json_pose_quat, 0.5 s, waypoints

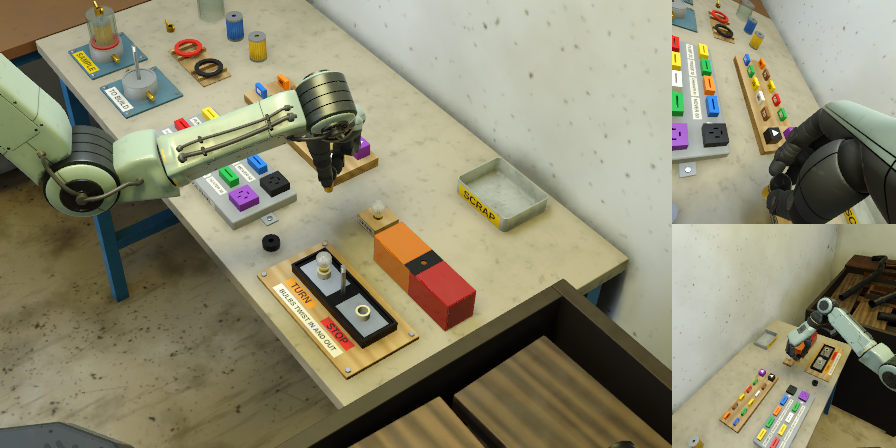R 630 -155 133, -1 -1 -100, 73 68 -1, 14, tips 18 39 148, 31 72 150, 8 74 150, -14 52 67. Base. Camera -86 -1099 1182, 44 56 -70, 79 -61 0
{"arm": {"position": [0.630, -0.155, 0.133], "rotation": [0.002, -0.398, -0.917, 0.004], "gripper": 0.014, "thumb": [0.018, 0.039, 0.148], "index": [0.031, 0.072, 0.150], "middle": [0.008, 0.074, 0.150], "ring": [-0.014, 0.052, 0.067]}, "base": [0.000, 0.000, 0.000]}

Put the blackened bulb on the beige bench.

{"arm": {"position": [0.640, -0.131, 0.053], "rotation": [0.000, -0.400, -0.917, 0.002], "gripper": 0.000, "thumb": [0.019, 0.051, 0.145], "index": [0.030, 0.067, 0.148], "middle": [0.008, 0.065, 0.147], "ring": [-0.014, 0.051, 0.068]}}
